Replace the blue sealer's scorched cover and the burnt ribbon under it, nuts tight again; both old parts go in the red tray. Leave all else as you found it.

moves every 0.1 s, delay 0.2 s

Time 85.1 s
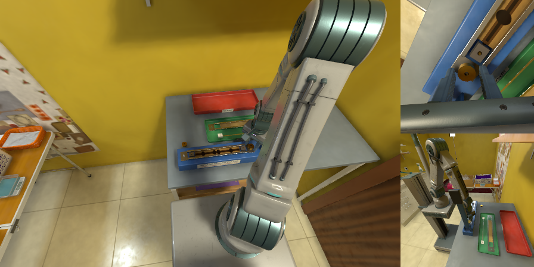C554 R558671354500600500444500583036e546532318 E492554

R500500500500554500500
R500500500500546500500
R500500500500532500475
R500500500500507500500
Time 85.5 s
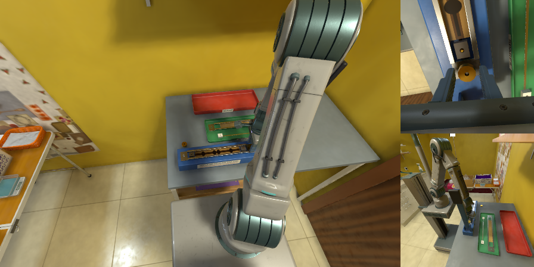C554 R558671354500600500518500598036e540533320 E492554

R500500499500482500500
R500500500500462500500
R500500500500450500500
R500500500500445500500
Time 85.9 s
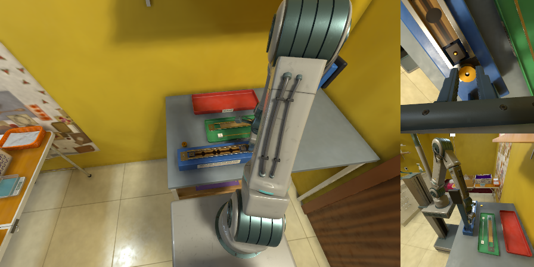C554 R558671354500600500510500600025e542533319 E492554

R500500501500445500500
R500500501500445500500
R500499501500444500500
R500499501500444500500
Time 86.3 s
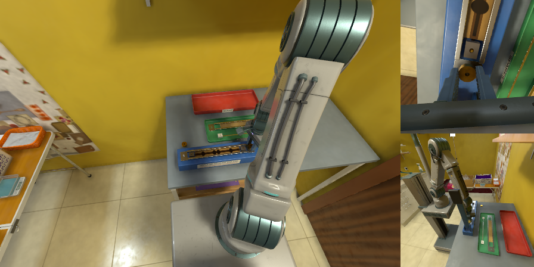C554 R558671354500600500445500584025e548532318 E492554

R500499501500445500500e519501494
R500500501500445500500
R500500501500445500500
R500500501500445500500
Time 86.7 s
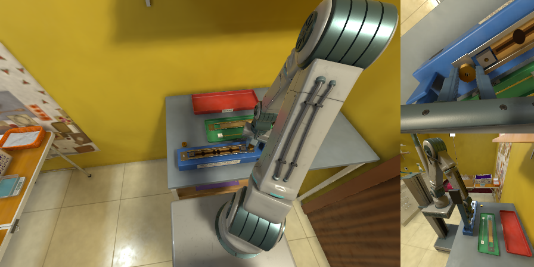C554 R558671354500600500402500520025e555533315 E492554

R500500501500445500500
R499500501500444500500
R499500501500446500500
R499500501500454501500
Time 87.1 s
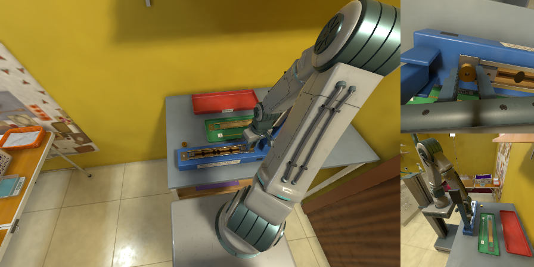C554 R558671354500600500416500445025e561534313 E492554

R499500501500465501500
R499500501500481500500
R499500501500493500500
hold
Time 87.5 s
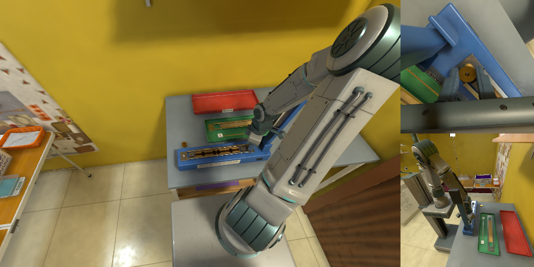C554 R558671354500600500461500408025e566535312 E492554

hold
R499500501500513500511
R499500501500526500500
R499500500500541500500
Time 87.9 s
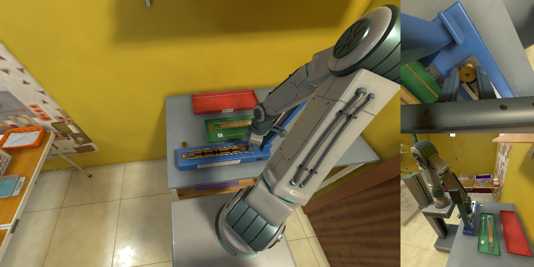C554 R558671354500600500463500407030e566535312 E492554

R500500499500550500500
R500500499500555500500e486497503
R500500500501555500500
R500500500501555500500
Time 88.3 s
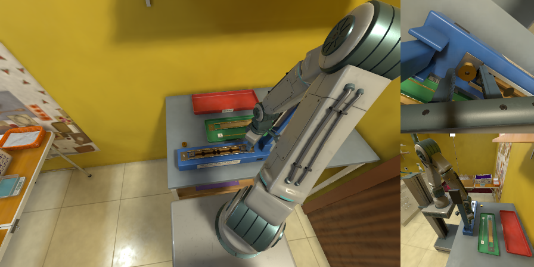C554 R558671354500600500417500444036e560534314 E492554

R500499500500555500500
R499499500500555500500
R500500500500555500500
R500500500500555500500
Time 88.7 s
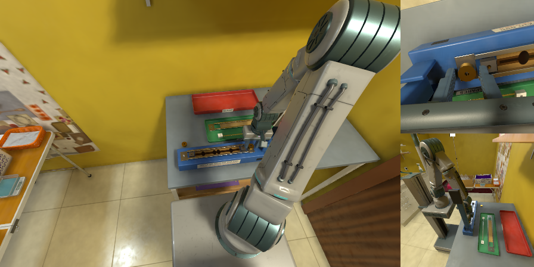C554 R558671354500600500402500519036e553532315 E492554

R500500500500555500500
R500500500500555500500
R500500500500555500500
R500500500500555500500
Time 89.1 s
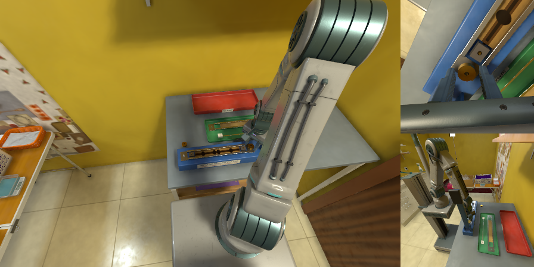C554 R558671354500600500444500583036e546532318 E492554

R500500500500554500500
R500500500500545500500
R500500500500532500475
R500500500500507500500
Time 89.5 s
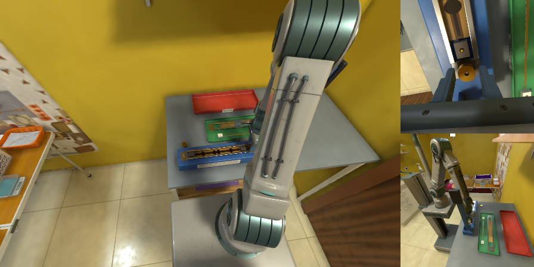C554 R558671354500600500518500598036e540533320 E492554

R500500500501483500500
R500500500500462500500
R500500500500450500500
R500500500500445500500e520499494
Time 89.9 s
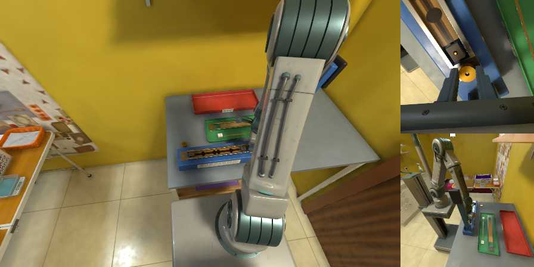C554 R558671354500600500519500598025e541532319 E492554

R500500501500445500500
R500500501500445500500
R500500501500444500500
R500500501500444500500
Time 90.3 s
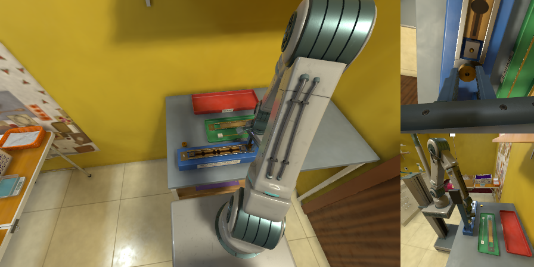C554 R558671354500600500445500584025e548532317 E492554

R500500501500445500500
R500500501500445500500
R500500501500445500500
R500500501500445500500
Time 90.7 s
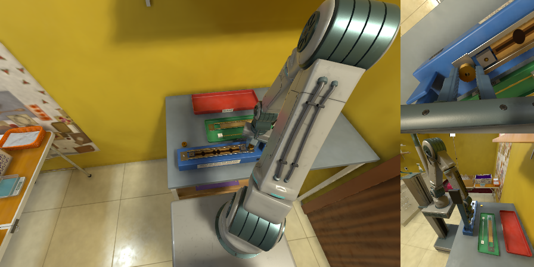C554 R558671354500600500402500520025e555533315 E492554

R500500501500445500500
R499500501500444500500
R499500501500446500500
R499500501500455500500
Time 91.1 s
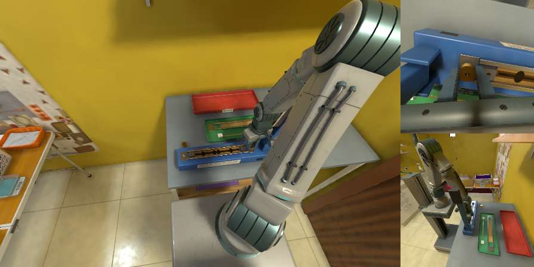C554 R558671354500600500416500445025e561534313 E492554

R499500501500466500500e515504496
R499500501500480500500
hold
hold
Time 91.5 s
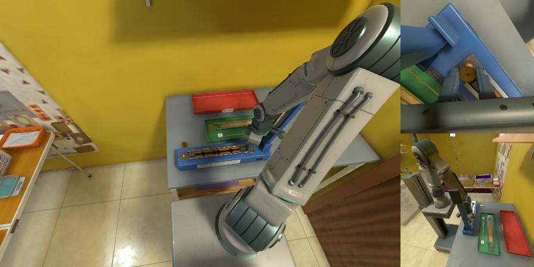C554 R558671354500600500461500408025e567535311 E492554

hold
R499500501500512500511
R499500501500524500500
R499500501500538500500
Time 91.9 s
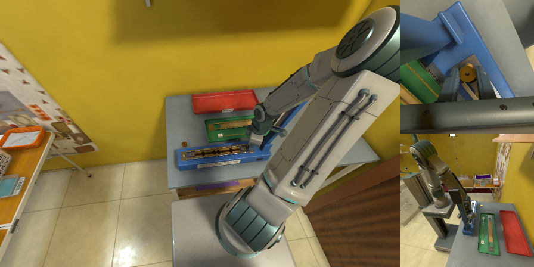C554 R558671354500600500463500407025e566535311 E492554

R500500500500546500500
R500500499500551500500
R500500500500551500500
R499500500500551500500
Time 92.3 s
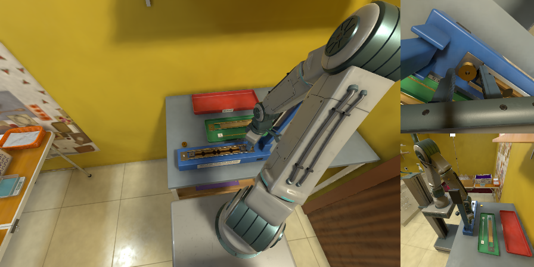C554 R558671354500600500420500440036e560534313 E492554

R500500500500551500500
R500500500500551500500
R500500500501551500500
R500499500501551500500
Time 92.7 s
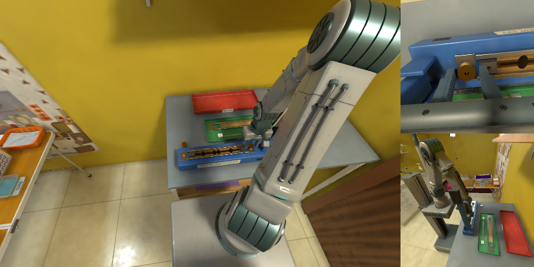C554 R558671354500600500400500509036e554533315 E492554

R500500499500551500500
R500500500500550500500
R500500500500549500500
R500500500500542500500
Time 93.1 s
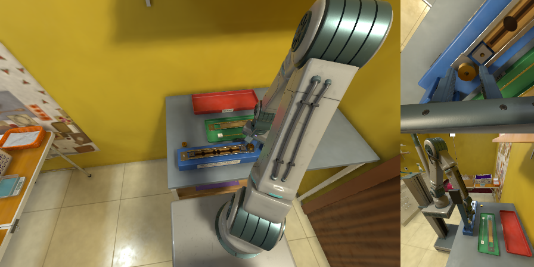C554 R558671354500600500431500573036e547532317 E492554

R500500499500530500475
R500500500500506500500
R500500501500484500500
R500500501500465500500e515500496
